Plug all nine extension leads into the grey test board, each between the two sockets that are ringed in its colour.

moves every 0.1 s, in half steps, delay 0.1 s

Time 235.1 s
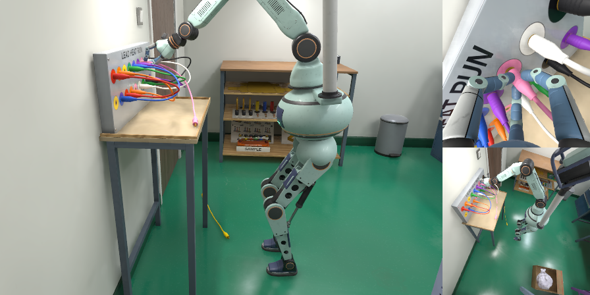C522 R413554663420557520559580510015t500489644i515509645m485510646e528463638

hold
hold
hold
hold
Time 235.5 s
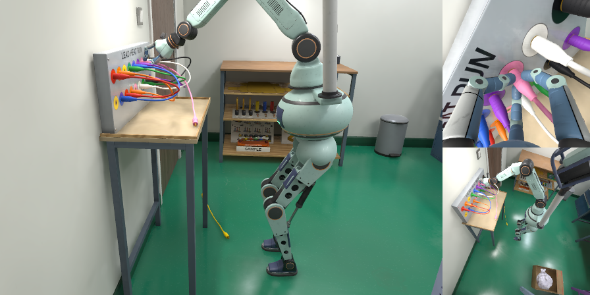C522 R412554663420557520559580510014t500490643i515509645m484510646e528463638

hold
R494504500t500515490i472484480m528483480
R504502500t500507496i486492493m514492493
R506500500t500500499i500501500m500501500
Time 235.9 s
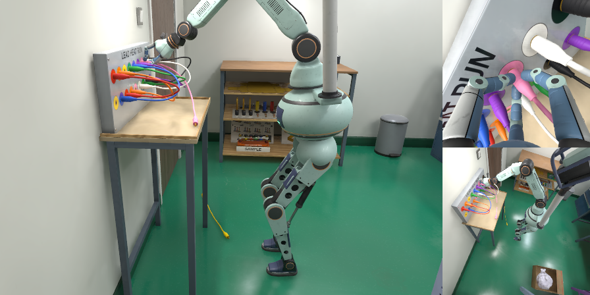C522 R412554663420557520559580510014t500490643i515508645m484509646e528463638

R508498499t500499500i502502500m498502500
R509492496t500497500i503503500m497503500
R510486494t500489501i506505500m494505500
R515474490t500488502i507506500m494504500
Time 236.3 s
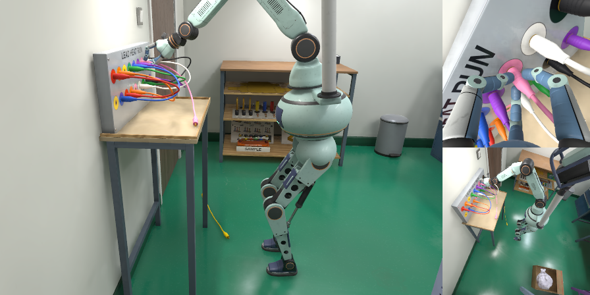C522 R414554662420556520559580510020t500488644i518509646m482510646e529461637

R526464485t500490502i505504500m497502500
R542460476506490500500t500495502i501501501
R558462468515480500500t500497501
R570470461524466501500
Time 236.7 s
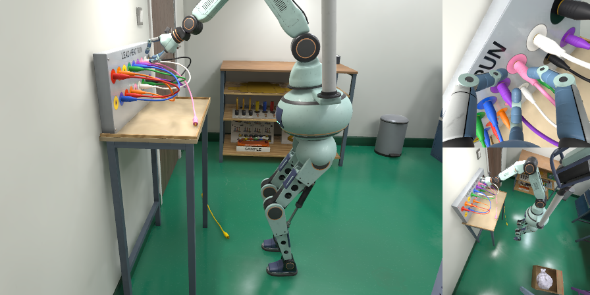C522 R420547659419556519559580514037t500475646i524514646m477514646e537455635

R575482452531454502500
R573494451534450504500
R568502451536448503500i498499499
R562510451535446501500t500506498i491495496m507496497
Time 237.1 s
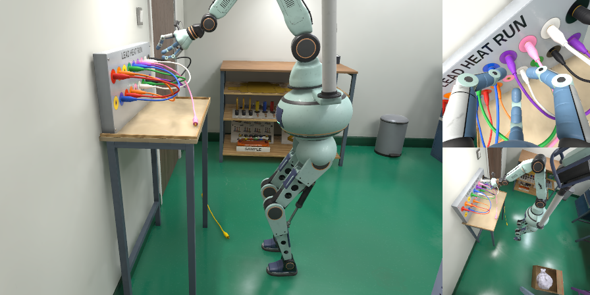C522 R435542649414552505548574547037t500474646i523513647m477514646e550448634

R558516452532444500500t500501500i498499499m500499500
R553522455530444501500t500508497i490494496m510494496
R551524456531444502500t500498501i504502502m498501502
R547526457531444502500
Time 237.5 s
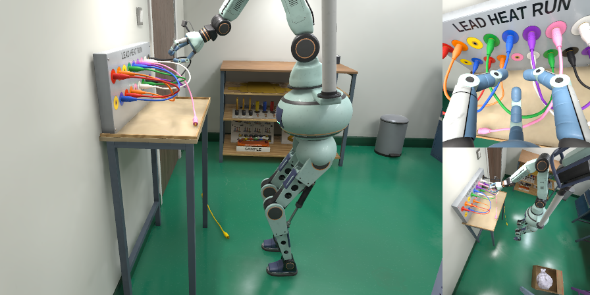C522 R448545638416552484521558579028t500477645i518510645m481511645e555445634

R544528459529444503500
R542532459528444506500
R540532460528442506500
R535532460528442506500
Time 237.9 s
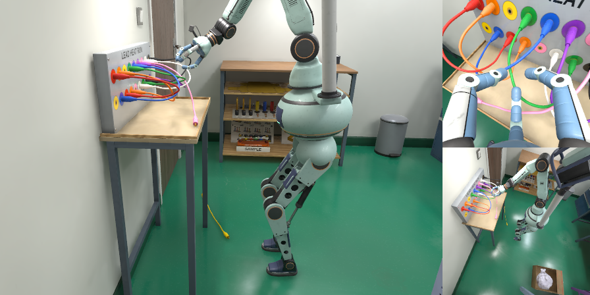C522 R459551628426556463483538591033t500475646i521512647m479512647e555445635

R532534461527442508500
R530536462525444509500
R528536463523442510500
R524536464523444510500
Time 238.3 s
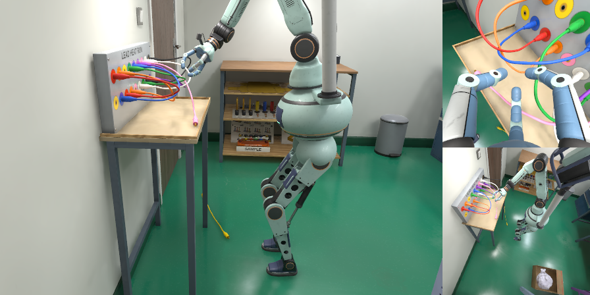C522 R467558618442562446444517581033t500475646i522512647m479512647e550448637

R522538463524444512500
R522538463522442512500
R520538464521442513500
R518540465521442513500
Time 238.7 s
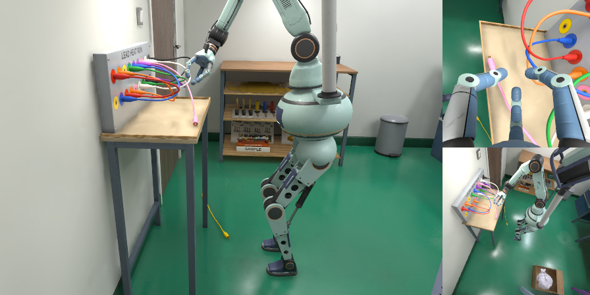C522 R472566610462568437414499551033t500475646i522512647m479512647e543451637

R515542464519442514500
R512542465519442514500
R508542467517444515500
R506544467518444517500
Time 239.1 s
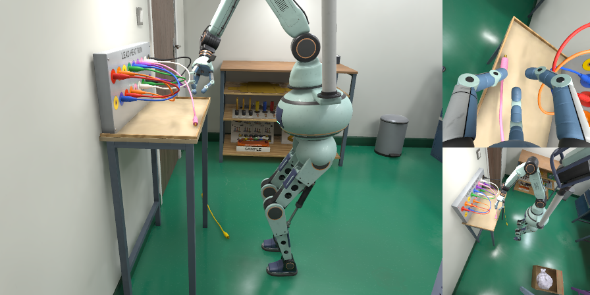C522 R476576602483575436402484507033t500475646i522512647m479512647e535457635

R504546468516444517500
R502552467515444516500
R496556469512450514500
R490556480508470510500
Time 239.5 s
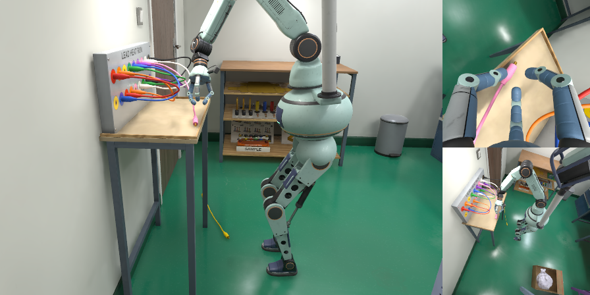C522 R478587595501581442411474463033t500475646i522512647m479512647e527463630

R485550491
R490530497
R497510499
R500500500500500500500
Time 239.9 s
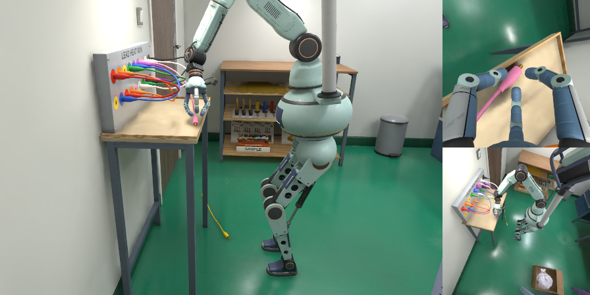C522 R475597592505583445418472450033t500475646i522512647m479512647e520471627

hold
R500500500
R500502500
R493510499
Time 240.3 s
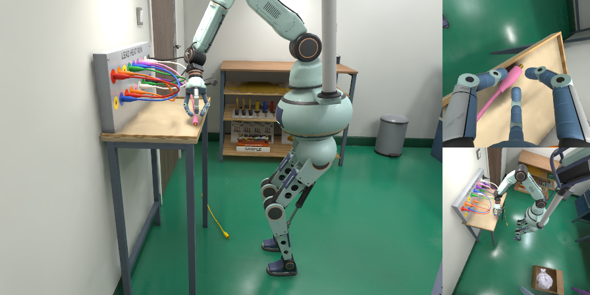C522 R476597592505583445418472450033t500475646i522512647m479512647e519471627

R485518495
R487522495
R490522497
R485514500
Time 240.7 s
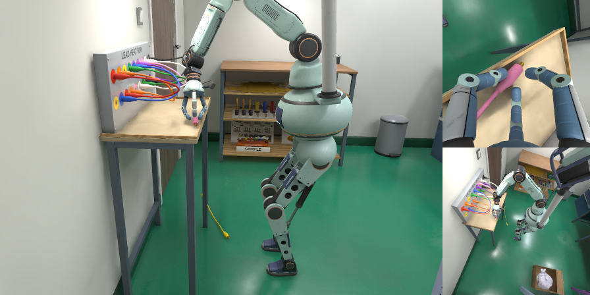C522 R473601591506583445418472450033t500475646i522512647m479512647e517474627

R480502499
R491500499
R502502499
R506508500
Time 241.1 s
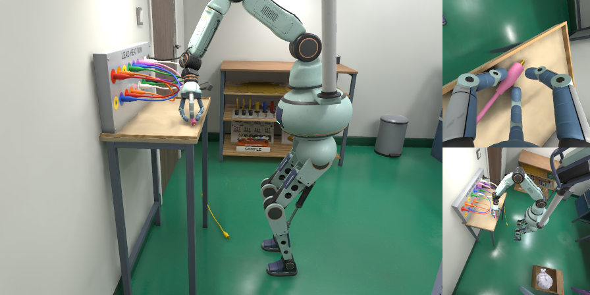C522 R471602591505583445418472450034t500475646i522512647m479512647e515476627

R502512499
R500512500
R500508500t500500501
R500504500
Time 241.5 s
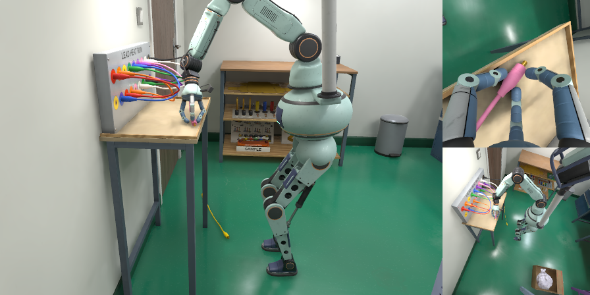C522 R471604591505583445418472450034t500475646i522512647m479512647e514478627

hold
hold
hold
Rt500500499
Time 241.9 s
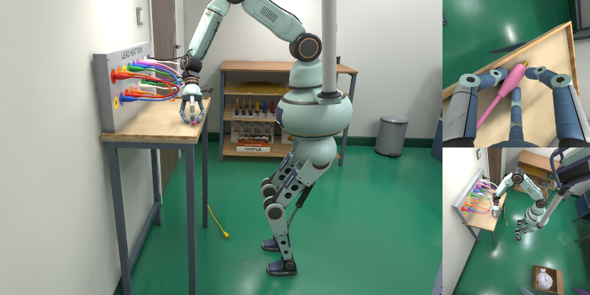C522 R471604591505583445418472450034t500475647i522512647m479512647e514478627

Rt500506499i496498500m504497500
hold
R500502500t500505500i496497500m504497500
Rt500498500i500500499m505498500
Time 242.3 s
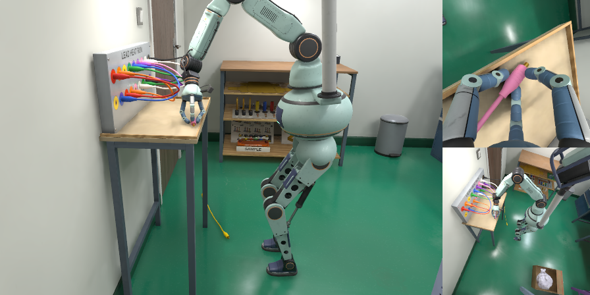C522 R471604591505583445418472450028t500479647i521512647m482510647e514478627

Rt500501500i498498499m503499500
Rt500506498i491495496m506497497
Ri490495496m505497496
Rt500506498m505497497
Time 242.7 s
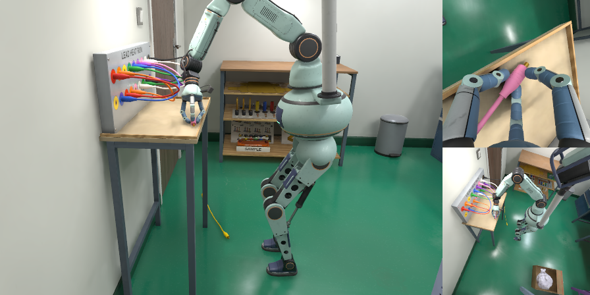C522 R471605591505583445418472450025t500480647i521512647m486508646e514478627

Rt500506497i489494495m505497497
R498502501t500507497i488493495m506496497
R498496501t500507497i487492495m507495497
R500482500t500508497i485491494m508494496
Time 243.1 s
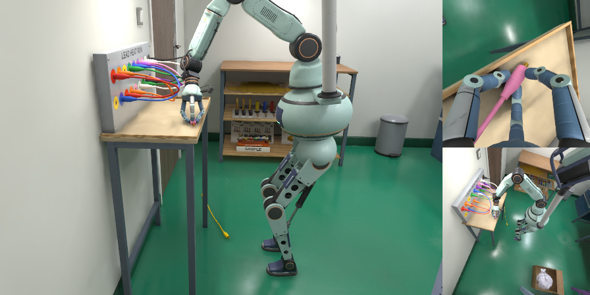C522 R471604591505583445418472450023t500481646i521512647m487509645e514478627

R500468500t500509496m508493495
R500464500t500510496i490494495m509493494
R501470502t500511495i491494495m511492494
Rt500512494i490493494m512492493
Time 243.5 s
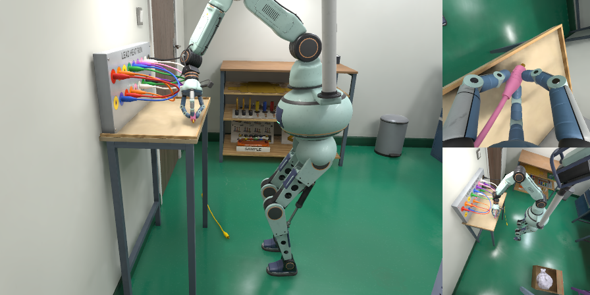C522 R471598591505583445418472450019t500481646i515510646m487508645e517474627

R500496500t500513494i489492493m512491492
Ri488491493m513490492
R500500500500498500500t500514493i487491492m514489491
hold
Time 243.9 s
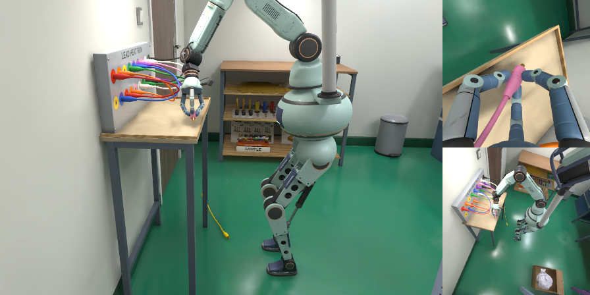C522 R471597591505583445418472450018t500481646i515509645m487508645e518473627

hold
R506474510495518498500t500517492i484489490m516487489
R515448520491536495500t500517491i483488489m517486488
R518436529489544494500t500518491
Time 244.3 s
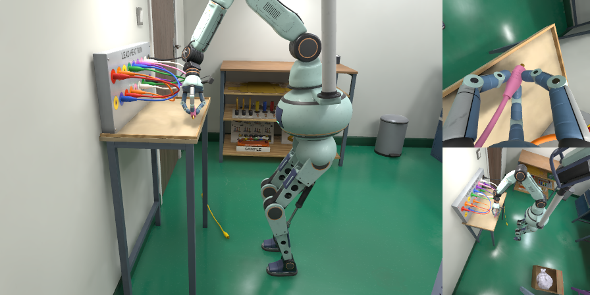C522 R472593593501582443414472458018t500482646i515509645m488508645e519471628

R517434532486546493500t499519490i482488488m518485486
R514434533485548495500t499520490i482487488m519485486
R510436535483548496500t499521489i481487487m520484485
R503438540484546498500t499522488i480486486m520483484
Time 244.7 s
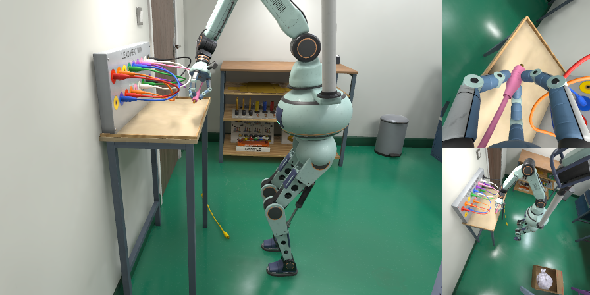C522 R475579600482576437404473494017t500482646i514509645m488507644e532459633

R496442543484546498500t499522487i479486485m521483483
R489446548483548500500t499523487i479485485m522482483
R485452549484546502500i478485484m523482482
R482456551484546502500t499524486i477484483m523481480
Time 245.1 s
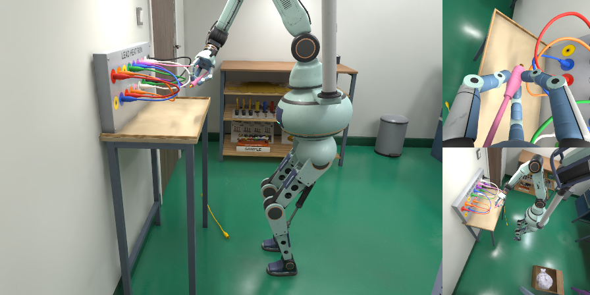C522 R473566610460568438409475532017t500482645i514509645m488507644e544451636

R477460550484546504500t499525485m524481479
R473466550485546506500
R473470550485546506500
R472476548484546509500
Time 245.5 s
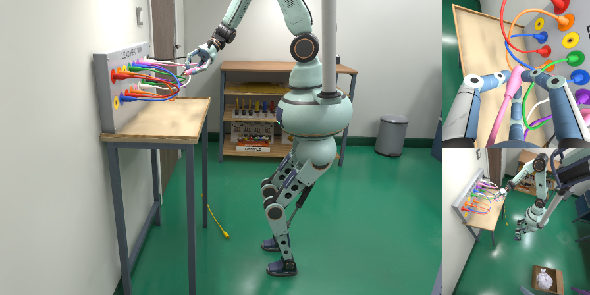C522 R467557621438559449426478564016t500482645i514509645m488507644e551447637

R473480545485546510500
R475488540486548512500
R477498533486546514500
R471510529487546516500t499524486i478484484m524480480
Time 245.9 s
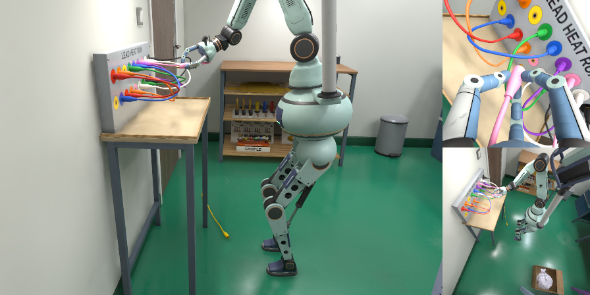C522 R461553631419548468455483588016t500482645i514509645m488508644e553446637

R460522525487544516500t499524486i479484484
R438542512492536512500t499525485
R421556497495524509500t499525485m524479479
R425556490t499524486
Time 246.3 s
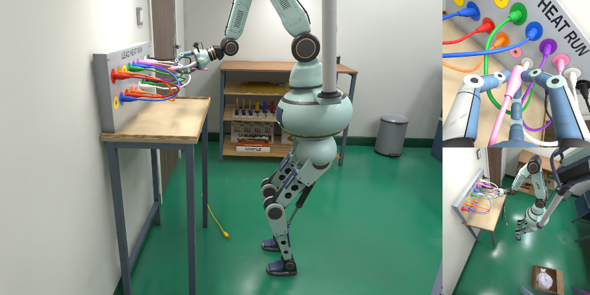C522 R450560636408538489483487598016t500482645i514509645m488507644e541453636

R436546487t499524486i479485485
R449536486501500502500i473484479m526484479
R458532487
R459532489t500522488i476485482m524486482
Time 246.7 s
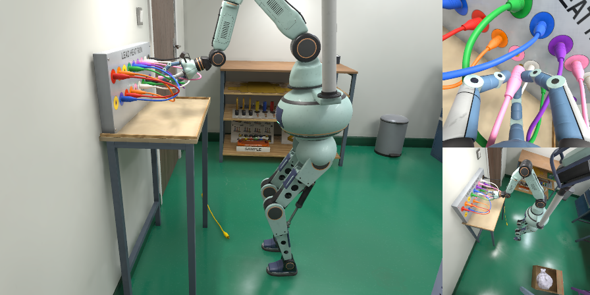C522 R437570633407536492486487598016t500482645i514509645m488508644e526464634

R459530491t500517492i481488488m518488488
R459530491
R461528490
R461528490
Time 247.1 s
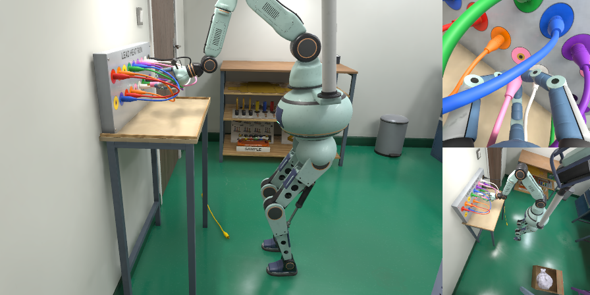C522 R428576631407536492486487598017t500482645i514509645m489509644e519471633

R465526493
R479516496
hold
hold
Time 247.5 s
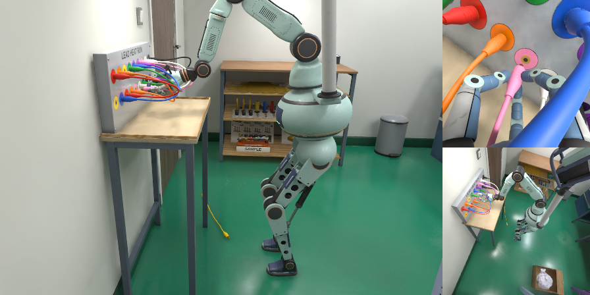C522 R422581630407537492486487598017t500482646i514509645m488509644e515477632

hold
R490500502499502503500
R478500505500502504500
R478500505502502504500
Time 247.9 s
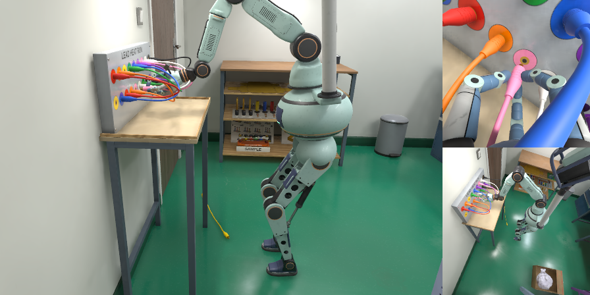C522 R420580630407535492487487598017t500482646i514509645m488509644e514478632

R484500504
R489500500499502503500
R491500499
R490502502500500500500
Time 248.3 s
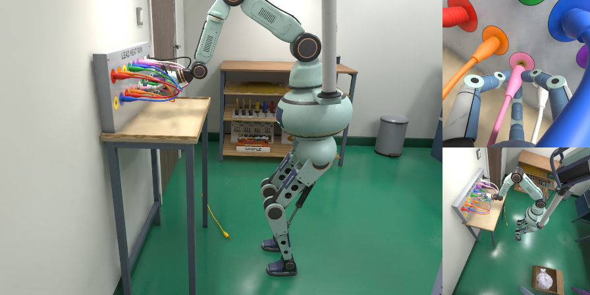C522 R417580631406534494489487598017t500482646i514509645m488509644e513480632

R490506502
R490504502
R489502500
R489500500
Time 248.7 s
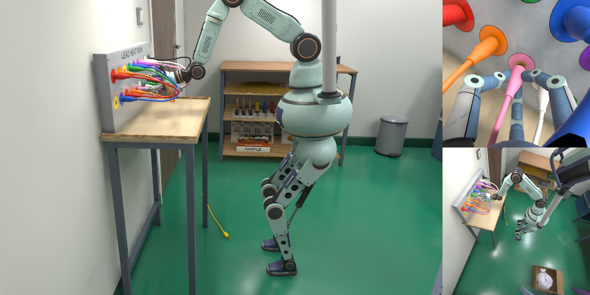C522 R415581631406534493488487598017t500482646i514509645m488509644e512481632

R487500499t500520490i478487485m521486485
Rt500522488i476485482m524485482
Rt500524486i473484479m526483479
hold
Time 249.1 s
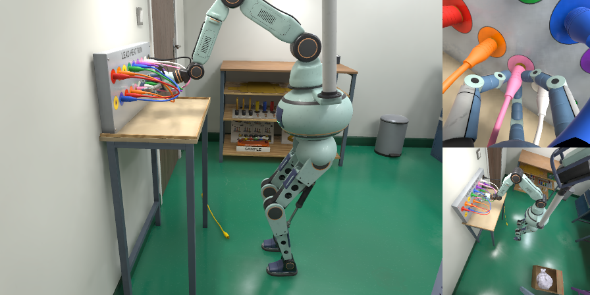C522 R414581631406534493488487598016t500482645i514509645m489509644e512482632

hold
R487502501
R480504499
R476504499
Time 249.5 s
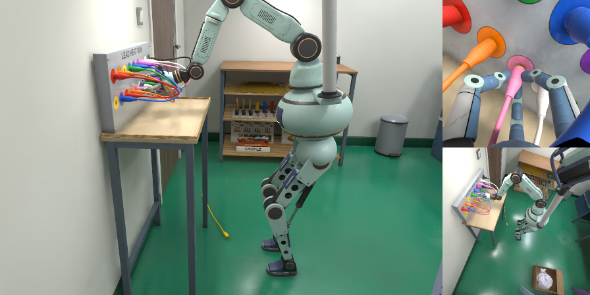C522 R413581631406534493488487598016t500483645i514509645m489509644e511482632

R474504500
R472506501
R472506501
hold
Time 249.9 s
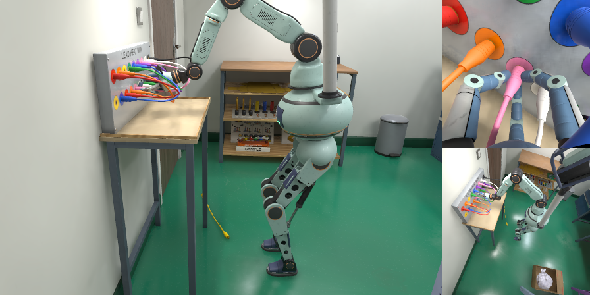C522 R412581631406534493488487598016t500482645i514508644m489508644e511483632

hold
R491502499t500513494i486491492m514491492
R502500499500500500500t500501500i499500500m501500500
R503500501t500498500i502501500m498501500
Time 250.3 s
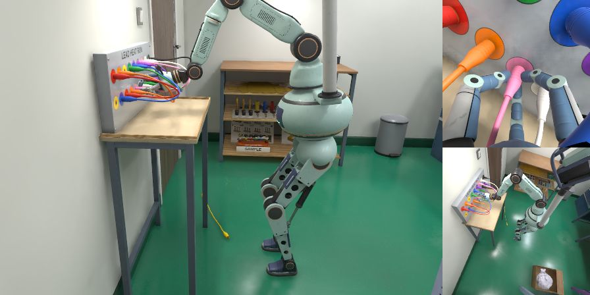C522 R412581631406533493488487598017t500482645i514509644m488508644e511483632

R501496502t500496500i503502500m497501500
R514482507t500495500i505503500m493503500
R527466513t500494500i506503501m491504501
R536462515t500495500m492504502
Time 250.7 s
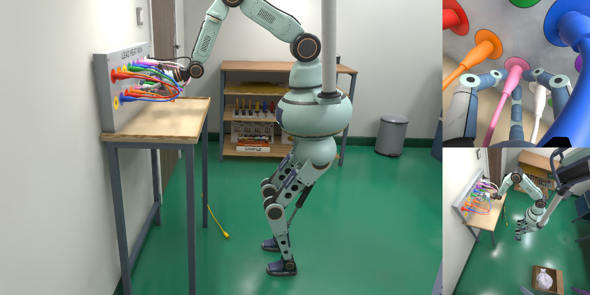C522 R414578632406533493488487598027t500476646i518511645m483510645e512481633

R543464515t500498500i504502501
R552468516m498501501
R561470516i502501501
R563472517
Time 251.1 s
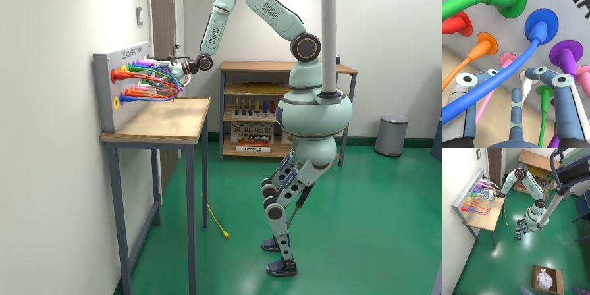C522 R425571635406533493488487598037t500473646i522513646m477513646e519472635

R561474516
R560474515
R561470516
R561460516505502496500
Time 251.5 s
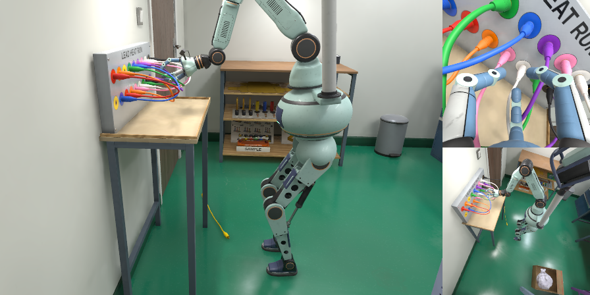C522 R438565639406533493488487598037t500473646i523513646m477513646e527463636

R560446519510502494500
R557426522519502488500
R547414526525504481500
R542422539528506478500
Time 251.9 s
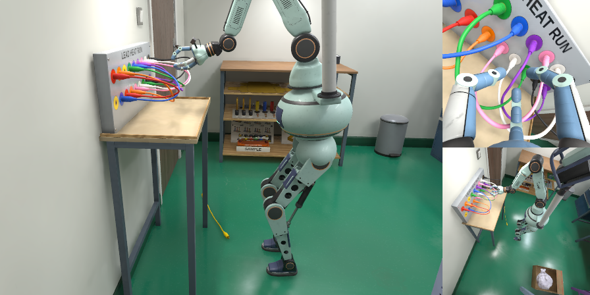C522 R451551644408540498488477597037t500473646i523513646m477513646e544451636

R541444552528508473500
R544466575530510468500
R550480596533510465500t500494500i506503500m494503500
R554494607532508461500t500491500i508505500m492505500
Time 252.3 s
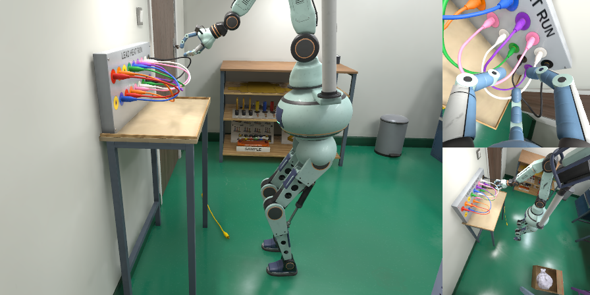C522 R462541658419557514487459590038t500473646i523513646m477513646e567441632

R556504605527508461500
R547508584521506466500
R537508560514504475500i502501500m498501500
R532506552509502479500
